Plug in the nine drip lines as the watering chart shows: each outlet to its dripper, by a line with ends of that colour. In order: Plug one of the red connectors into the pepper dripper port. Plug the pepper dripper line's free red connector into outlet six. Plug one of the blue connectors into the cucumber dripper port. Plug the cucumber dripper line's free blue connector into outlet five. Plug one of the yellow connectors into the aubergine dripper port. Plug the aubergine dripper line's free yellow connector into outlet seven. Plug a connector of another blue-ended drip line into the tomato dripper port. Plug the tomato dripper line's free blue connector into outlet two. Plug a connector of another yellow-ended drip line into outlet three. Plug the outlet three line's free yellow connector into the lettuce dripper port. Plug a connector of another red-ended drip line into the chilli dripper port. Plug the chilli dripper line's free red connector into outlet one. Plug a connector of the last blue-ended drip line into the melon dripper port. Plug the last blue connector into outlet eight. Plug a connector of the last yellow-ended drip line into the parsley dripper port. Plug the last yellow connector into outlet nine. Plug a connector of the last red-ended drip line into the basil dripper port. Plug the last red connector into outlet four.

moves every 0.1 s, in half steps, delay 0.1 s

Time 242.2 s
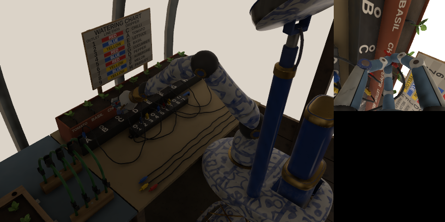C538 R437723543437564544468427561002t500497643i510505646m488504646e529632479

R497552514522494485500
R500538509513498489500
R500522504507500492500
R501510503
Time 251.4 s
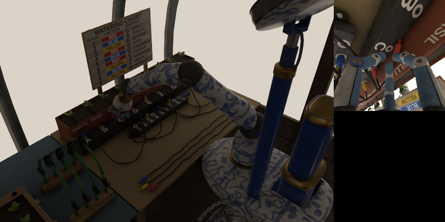C538 R439731544469587538434451557019t500481646i515509646m486508646e521640484

R536432502470532508500
R541438512470536508500
R548452525470538508500
R554466538473538508500
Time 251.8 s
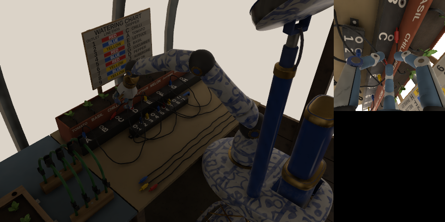C538 R446716544471592526453462580023t500480646i517510646m483510647e530632488

R559480550475540507500
R564490557474542506500
R565494560474542506500
R563496559476542502500
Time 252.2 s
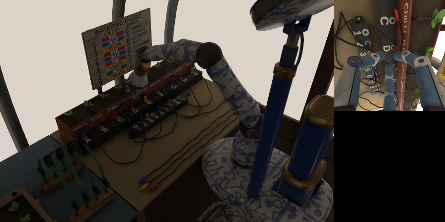C538 R459711554472595516483479596023t500480646i517510646m483510647e536628494

R555504552478538502500
R546512545482532499500
R538518535488524498500
R525520525490518497500
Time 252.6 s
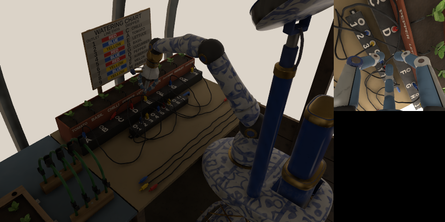C538 R472712565474596508512495599023t500480646i517510646m483510647e538629501

R514518515495510497500
R508512509497504498500
R505506503498502499500
hold
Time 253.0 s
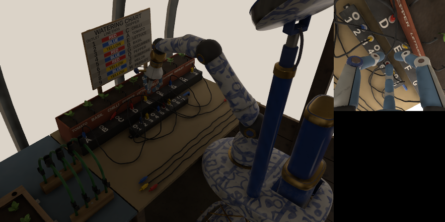C538 R476716569476597505520500598023t500480646i517510646m483510647e537631504

hold
hold
R497508501500502500500m501500500
R495516502500504500500t500504498i495497497m506497497
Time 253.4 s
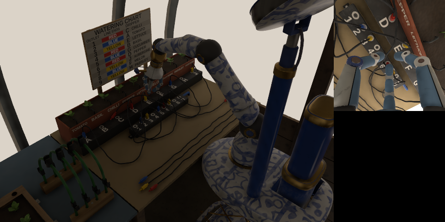C538 R476716570476597505521500598023t500480646i517510646m483510647e537631504

R495526502500506500500t500501500i499499500m501500500
R495532502500508500500t500505498i493496497m507496497
R492530502t500510496i488493494m512493494
R492526502t500514493i483490489m518490489
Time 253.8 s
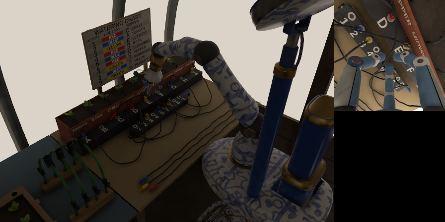C538 R475722570477597506525500597017t500483646i514508645m486508646e535633505

R495520502t500496502i506503503m494503503
R497514501
R500508500
Ri505504503
